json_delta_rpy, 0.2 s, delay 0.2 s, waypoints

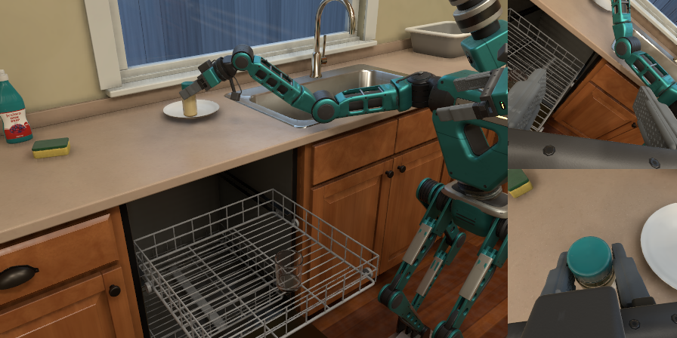R 642 -634 470, 58 -62 -52, -73 -68 0, 42. L 391 84 570, 15 -92 -36, -89 -28 36, 94. Camera 1230 576 859, -51 -74 -45, -82 58 -3

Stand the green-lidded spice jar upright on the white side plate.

{"right": {"position": {"x": -49.3, "y": -90.7, "z": 3.3}, "rotation": {"roll": -0.1, "pitch": 0.0, "yaw": 1.7}, "grip": 0.37}, "left": {"position": {"x": -0.5, "y": -0.1, "z": 0.6}}}
